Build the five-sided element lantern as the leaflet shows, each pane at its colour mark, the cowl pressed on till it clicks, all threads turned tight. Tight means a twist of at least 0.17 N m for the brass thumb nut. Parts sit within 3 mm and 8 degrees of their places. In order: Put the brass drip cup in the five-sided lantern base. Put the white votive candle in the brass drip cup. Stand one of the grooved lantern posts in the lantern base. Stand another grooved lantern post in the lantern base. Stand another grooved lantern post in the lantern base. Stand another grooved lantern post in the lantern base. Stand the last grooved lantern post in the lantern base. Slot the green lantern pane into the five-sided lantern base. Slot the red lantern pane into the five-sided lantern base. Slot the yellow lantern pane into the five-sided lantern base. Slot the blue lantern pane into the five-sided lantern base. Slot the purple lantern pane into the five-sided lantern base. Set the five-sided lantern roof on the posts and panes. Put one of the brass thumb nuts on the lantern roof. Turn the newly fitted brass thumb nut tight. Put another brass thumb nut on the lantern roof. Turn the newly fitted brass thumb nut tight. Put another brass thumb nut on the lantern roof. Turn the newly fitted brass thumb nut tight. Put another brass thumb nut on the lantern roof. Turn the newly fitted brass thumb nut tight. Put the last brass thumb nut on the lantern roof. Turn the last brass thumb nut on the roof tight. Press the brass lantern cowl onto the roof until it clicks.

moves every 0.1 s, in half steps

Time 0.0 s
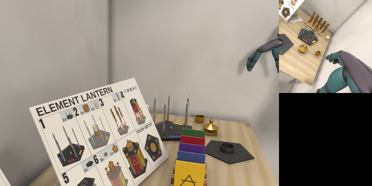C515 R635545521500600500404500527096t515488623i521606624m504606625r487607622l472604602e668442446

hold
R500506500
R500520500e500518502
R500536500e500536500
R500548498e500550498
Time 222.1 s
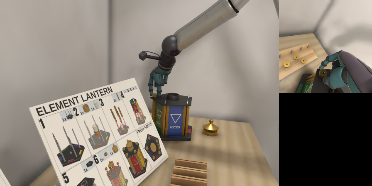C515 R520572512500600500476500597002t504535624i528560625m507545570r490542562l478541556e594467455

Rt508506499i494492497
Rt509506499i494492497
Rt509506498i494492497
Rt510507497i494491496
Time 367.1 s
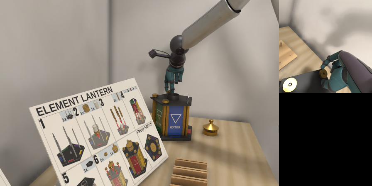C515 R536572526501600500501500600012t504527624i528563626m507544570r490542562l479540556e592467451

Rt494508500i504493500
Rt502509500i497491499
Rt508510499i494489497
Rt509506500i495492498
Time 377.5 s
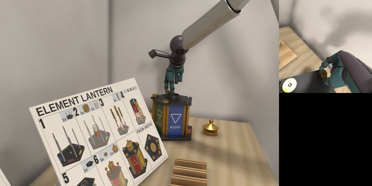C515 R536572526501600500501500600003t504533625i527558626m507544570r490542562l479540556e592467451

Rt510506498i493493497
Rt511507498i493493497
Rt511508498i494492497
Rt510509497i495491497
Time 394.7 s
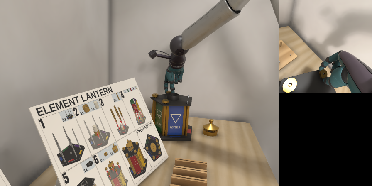C515 R536572526501600500501500600001t502535624i528557626m507544570r490542562l479540556e591467451

Rt509505500i495493498
Rt510505499i495493497
Rt510505499i494493497
Rt511506498i494493497
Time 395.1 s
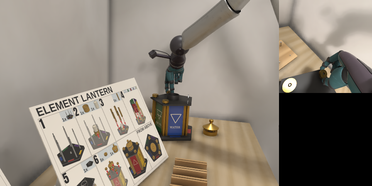C515 R536572526501600500501500600006t506531625i524560627m507544570r490542562l479540556e592467451

Rt511507497i494492496
R502500498t511508497i494491496
Rt511509498i495491497
hold
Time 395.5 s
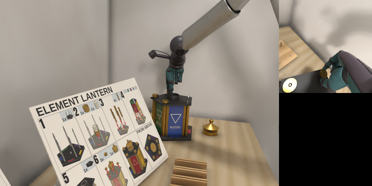C515 R536573526501600500501500600010t512529624i517562626m507544570r490542562l479540556e591467451

Rt506508498i499491498
Rt505502499i499497499
Rt505496500i499503500
Rt504496500i499504500
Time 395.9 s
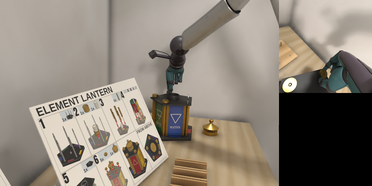C515 R536573526501600500501500600013t516526624i515565626m507544570r490542562l479540556e591467451

hold
Rt500498500
Rt499499500i501501500
Rt499500500i500501500
Rt500501500m500500501r500500501l500500501
Rt499501500i499501499m499499503r500500502l500499503
Ri500501499m499499504l500498503
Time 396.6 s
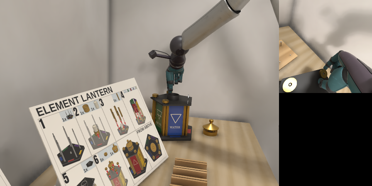C515 R536573526501600500501500600016t516524624i515567626m507544571r490542563l479540557e591468451

Rt499503500i500499499m499500502r500500502l500499503
R500498498500500502500m500500501r500499501
R498498498r500499501
Rr500499501
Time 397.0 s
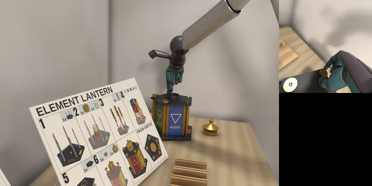C515 R536573526500600500501500600013t515527624i515567625m506543574r490541565l478539560e592467451

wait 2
Rt500501500
Rt500505500i500496500
hold
Rt500499500i500496500
Rt501510497i502491497l501500499
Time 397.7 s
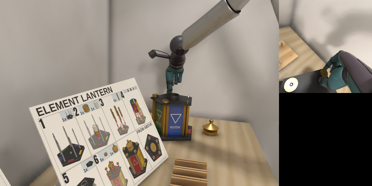C515 R536572526500600500501500600011t515528625i515565626m506543574r490540566l478539560e591467451

Rt503526491i504476491m500500497r500500497l501500497
Rt505539482i507465482
Rt505540480i507464481m500500497r500500497l501500497
Rt506540480i508463480m500500497r500500497l501500497
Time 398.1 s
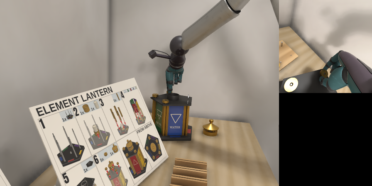C515 R536573526500600500501500600007t514531624i515563625m506544571r490540563l479539557e591467451

Rm500500497
Rm500500497r500500497l500500498
Rm500500497r500501497l500500498
hold
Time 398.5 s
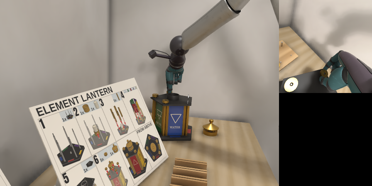C515 R536573526500600500501500600007t514531624i515563625m507544567r490540559l479539554e591467451

R502498500500504500500m500500497r500501498l500501498
R502498500500518500500
R502498500500534500500
R502498500500544500500m500501498r499501499l500501499
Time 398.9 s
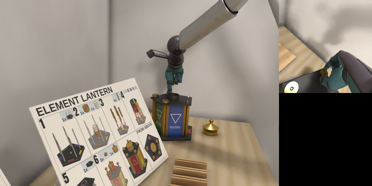C515 R536573526500600500514500599007t514531624i515563625m507544564r490541557l479540552e590468451

R502498500500548500500
R504498501500548500500
R504498499500544500500
R502498498500530500500
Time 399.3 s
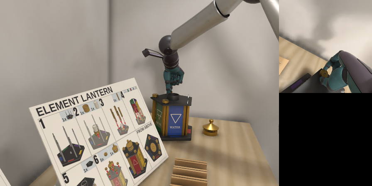C515 R536573526500600500540500592008t514531624i515563625m507545563r490542557l478541551e584472451

hold
hold
hold
R504498499500504500500
R504498499500518500500
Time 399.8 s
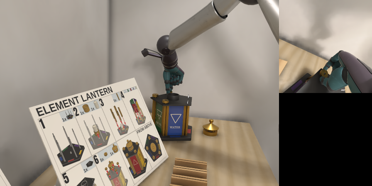C515 R535573526500600500544500590008t513531624i515563625m507545563r490542557l478541551e583473451

R504498499498532500500t509539480r500501499l500501500
R502498498498544500500
R502498498500548500500
R502498498500548500500
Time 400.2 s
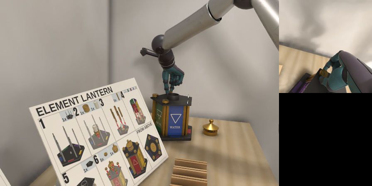C515 R536573526500600500563500578008t515531624i515563625m507545563r490543556l478542551e579477452

R502498498500546500500
R502498500500532500500e485522518
hold
hold
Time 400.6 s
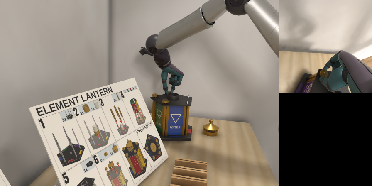C515 R536573526500600500577500564008t514531624i515563625m507545563r490543556l478542551e576481454

hold
R502498498
hold
R502498498500510500500
R502498498500526500500
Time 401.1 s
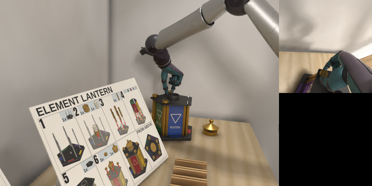C515 R536573526500600500578500562008t514531624i515563625m507545563r490543556l478542551e576481454

R502498498500540500500
R502498498500546500500
R502498498498548500500
R502498498498548502500
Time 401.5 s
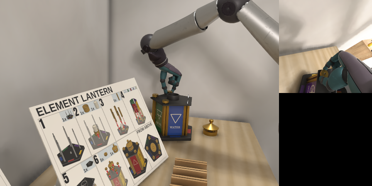C515 R535573526500600500592500538007t515532624i516563625m507545563r490543556l478542551e572486457

R503498494498540500500
R503498494500526500500
hold
hold
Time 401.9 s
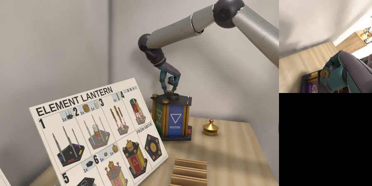C515 R535573527500600500597500524007t514532624i516563625m507545563r490543556l478542551e570490460

hold
R503498496t507530487i505471487
Rt502511497i501490497
R501498496t500499500i500501500
R501498496t500497500i500503500
Rt500496500i500505500
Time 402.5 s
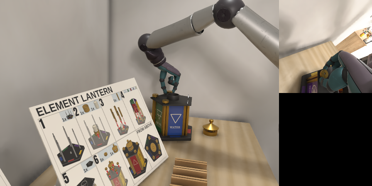C515 R536572526500600500597500524012t514528624i516566625m507545563r490543556l478542551e570491460

Rt501493500i500506500m500499505r500498504l501498502
Rt501495500i499506500m500499506r500499504l500499503
Rt501498500i499501500m500500506r500498507l501498505
R502486500500496500500m500500506
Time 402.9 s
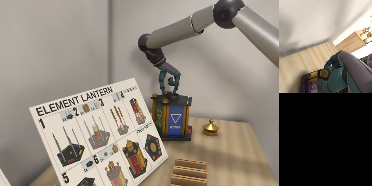C515 R535572526500600500597500524019t514523624i515571625m507544569r490541562l478540555e570491460

R502464500500488500500i500498500m500500505r500501503l500500502
R502452498500468500500m500499503r500500502l500500502
R502456498500440502500m499500502r500500502l501499502
R502470498500416500500l501499503
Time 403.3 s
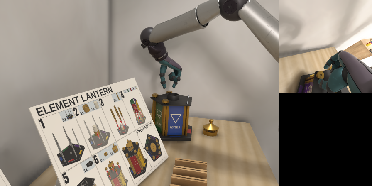C515 R535566526500600500592500540018t515524624i515570625m506543573r490541565l478539558e573485457

R502480498500404500500r500500501e559424461
R502488498502400500500
R502494498502398500500
R503502496502400500500
